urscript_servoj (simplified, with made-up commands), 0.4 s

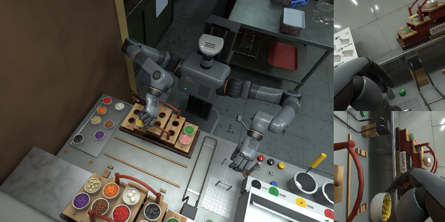R joints 120 71 -83 115 74 -71 21, 594 -102 1021, 50 -44 -74, 73 68 9, 33, tips 17 12 124, 26 78 125, 6 45 65, -13 42 58. L joints 130 118 -105 108 -88 50 -145, 551 346 980, 44 -19 -88, -89 -21 -41, 36, tips 17 -20 124, 26 -73 125, 6 -73 125, -15 -73 121. Torso joints 347. Base. Camera 980 220 1869, -49 -25 -84, -49 87 3
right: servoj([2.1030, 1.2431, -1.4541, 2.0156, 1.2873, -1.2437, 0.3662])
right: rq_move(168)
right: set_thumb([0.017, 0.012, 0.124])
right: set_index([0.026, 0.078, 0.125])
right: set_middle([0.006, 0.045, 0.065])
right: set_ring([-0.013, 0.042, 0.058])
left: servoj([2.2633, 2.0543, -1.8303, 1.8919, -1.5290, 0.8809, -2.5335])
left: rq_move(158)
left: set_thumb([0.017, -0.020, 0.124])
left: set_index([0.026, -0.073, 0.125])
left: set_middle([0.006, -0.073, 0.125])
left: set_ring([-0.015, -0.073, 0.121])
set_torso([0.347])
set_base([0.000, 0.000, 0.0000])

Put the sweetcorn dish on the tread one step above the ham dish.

right: servoj([2.2091, 1.0757, -1.4033, 2.0343, 1.3438, -1.3809, 0.5291])
right: rq_move(209)
right: set_thumb([0.018, 0.019, 0.123])
right: set_index([0.025, 0.072, 0.124])
right: set_ring([-0.013, 0.041, 0.059])
left: servoj([2.2636, 2.0549, -1.8303, 1.8914, -1.5278, 0.8807, -2.5349])
left: rq_move(159)
left: set_index([0.026, -0.074, 0.125])
